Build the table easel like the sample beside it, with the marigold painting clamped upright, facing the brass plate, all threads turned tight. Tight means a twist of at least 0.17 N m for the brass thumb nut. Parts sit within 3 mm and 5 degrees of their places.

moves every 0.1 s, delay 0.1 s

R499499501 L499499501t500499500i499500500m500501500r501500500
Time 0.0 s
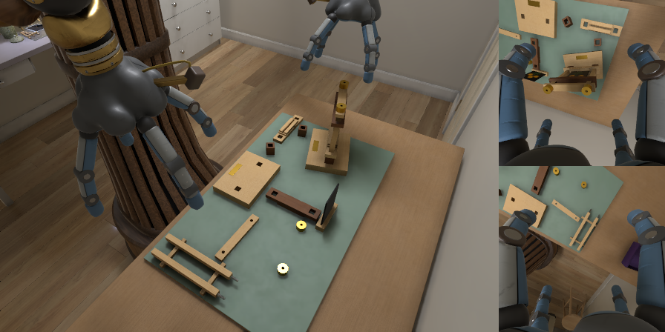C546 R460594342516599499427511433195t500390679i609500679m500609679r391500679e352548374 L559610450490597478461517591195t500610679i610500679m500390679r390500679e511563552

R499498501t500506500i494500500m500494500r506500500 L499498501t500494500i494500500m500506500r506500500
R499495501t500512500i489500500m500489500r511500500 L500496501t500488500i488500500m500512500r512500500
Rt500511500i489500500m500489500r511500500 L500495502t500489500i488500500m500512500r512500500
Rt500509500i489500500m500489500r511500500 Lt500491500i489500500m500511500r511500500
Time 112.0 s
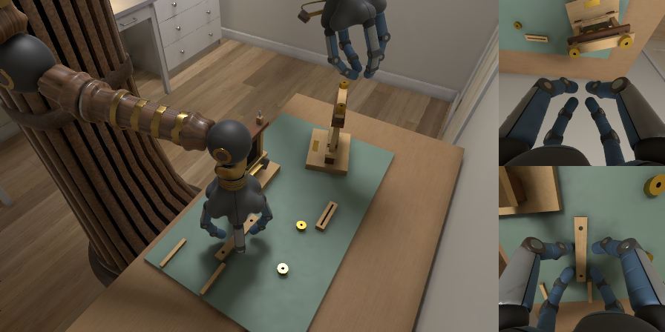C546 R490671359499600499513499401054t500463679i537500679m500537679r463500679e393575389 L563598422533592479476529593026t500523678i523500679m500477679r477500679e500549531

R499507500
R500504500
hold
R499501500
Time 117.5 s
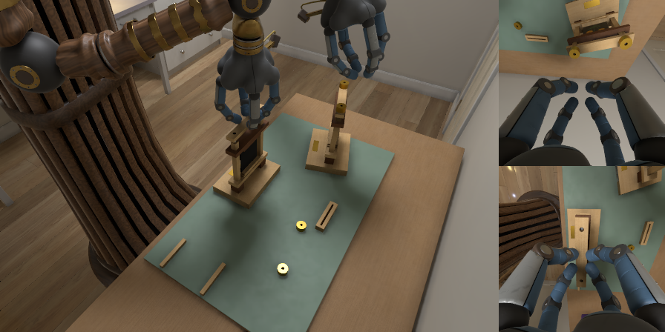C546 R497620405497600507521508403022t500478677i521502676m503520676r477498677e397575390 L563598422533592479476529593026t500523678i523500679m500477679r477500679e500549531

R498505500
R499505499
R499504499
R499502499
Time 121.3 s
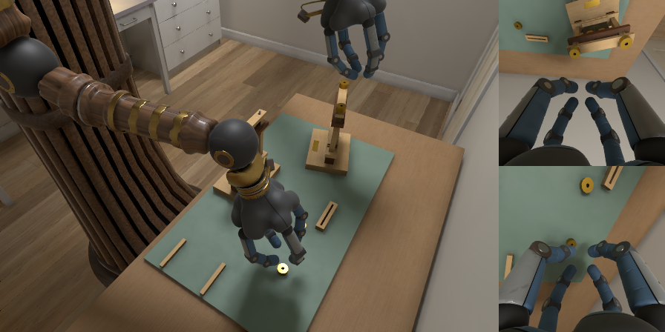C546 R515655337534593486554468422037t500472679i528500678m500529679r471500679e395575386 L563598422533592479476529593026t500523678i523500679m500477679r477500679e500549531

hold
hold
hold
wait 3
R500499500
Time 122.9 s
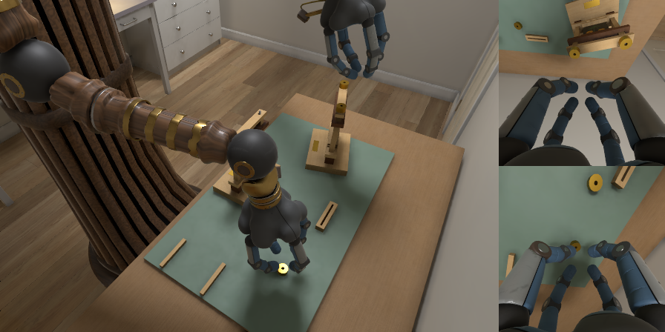C546 R516662337517598492559484421037t500472679i528500678m500528679r471500679e409572376 L563598422533592479476529593026t500523678i523500679m500477679r477500679e500549531

R499517497505500513500
R499515500504500508500
R498513501503500504500
R498511501501500501500
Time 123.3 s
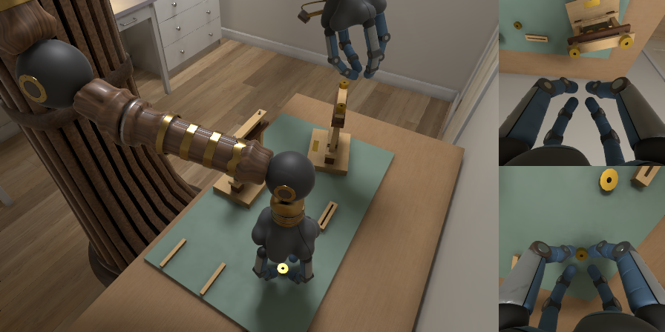C546 R516670336500600499560499420037t500472679i528500678m500528679r471500679e421568368 L563598421533592479476529593026t500523678i523500679m500477679r477500679e500549531

R499508500
R499505500
hold
Rt500499500
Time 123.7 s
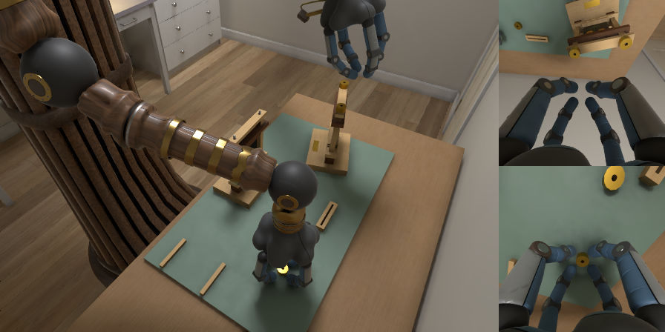C546 R515673337500600500560500420037t500472679i528500678m500528679r471500679e422567368 L563598422533592479476529593026t500523678i523500679m500477679r477500679e500549531

Rt500503500i498500501m500497500r503500500
Rt500506500i496500501m500495500r505500500
Ri495500500m500494500
Rt500506500i494500500m500494500r505500500
Rt500506500i494500500m500494500r505500500
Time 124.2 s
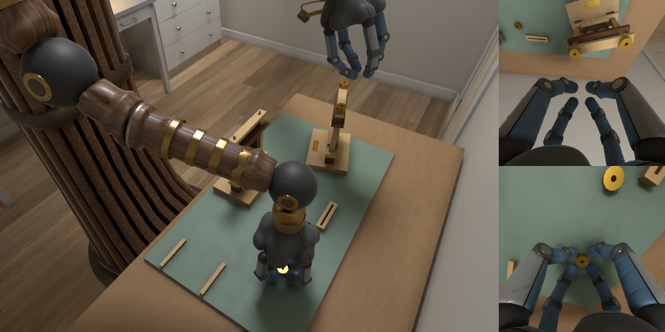C546 R516673337500600500560500420027t500477679i525500679m500524679r475500679e422567368 L563598422533592479476529593026t500523678i523500679m500477679r477500679e500549531

Rt500506500i494500500m500494500r505500500
Rt500502499i493500499m500499499r505500500
Rt500503498i497500498m500497498r502500499
Rt500507496i493500496m500491495r507500496
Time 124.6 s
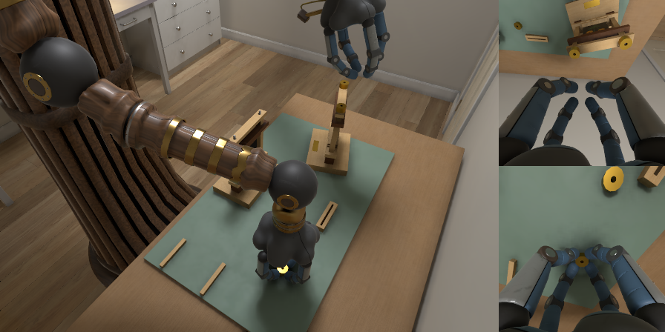C546 R516673337500600500560500420022t500480680i521500680m500522680r479500680e422567368 L563598422533592479476529593026t500523678i523500679m500477679r477500679e500549531

Rt500511495i488501493m500485493r512500493
Rt500513494i484500492m500482491r515500492
Ri484500492r515500492
Ri485500492
hold
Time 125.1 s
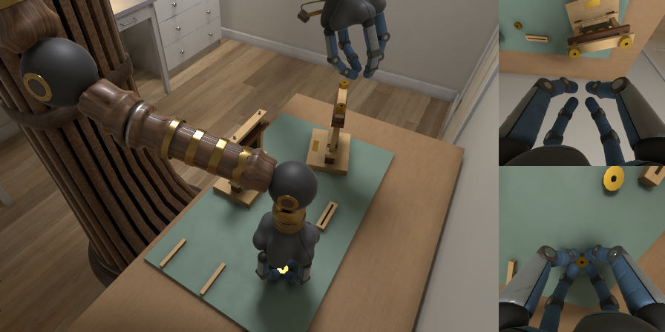C546 R515673337500600500560500420019t500481679i519500679m500520679r480500679e422567368 L563598422533592479476529593026t500523678i523500679m500477679r477500679e500549531

hold
R499495499
R498488500500499500500
R496478505500492500500
R494471512500483500500
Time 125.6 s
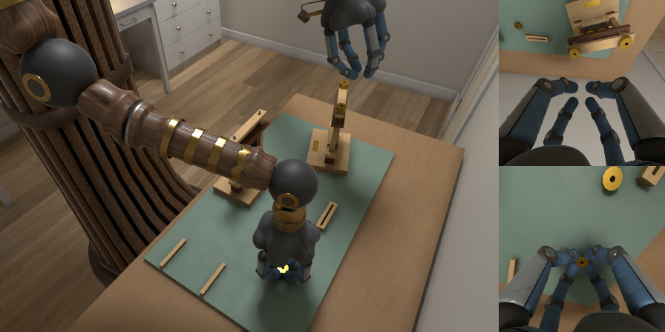C546 R515670337500600500562500421019t500481679i519500679m500520679r480500679e419569369 L563598421533592479476529593026t500523678i523500679m500477679r477500679e500549531

R490465521500470500500
R487462527500460500500
R486461530500455500500
R486461532500453501500
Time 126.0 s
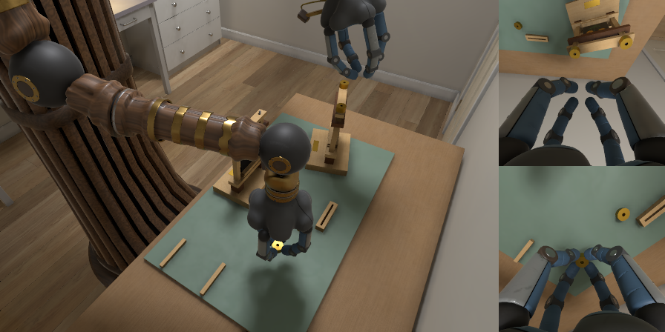C546 R511654346501600500592499460019t500481679i519500679m500520679r480500679e409572376 L563598422533592479476529593026t500523678i523500679m500477679r477500679e500549531

R485462532500452501500
R485462531500453501500
R485461531500453501500
R486461531500452501500
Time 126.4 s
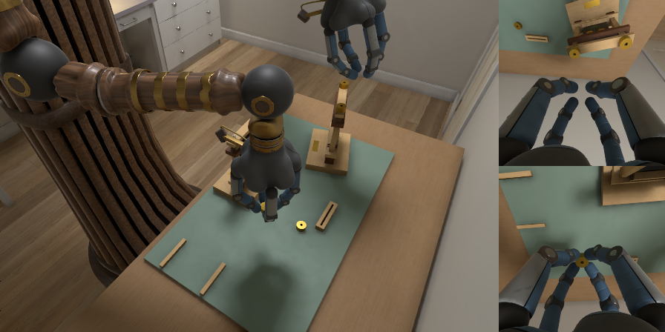C546 R505637360501600500595499530019t500482679i519500679m500520679r480500679e401574384 L563598422533592479476529593026t500523678i523500679m500477679r477500679e500549531

R485461531500452501500
R485462532500453501500
R485467533500453501500
R483474535500453501500
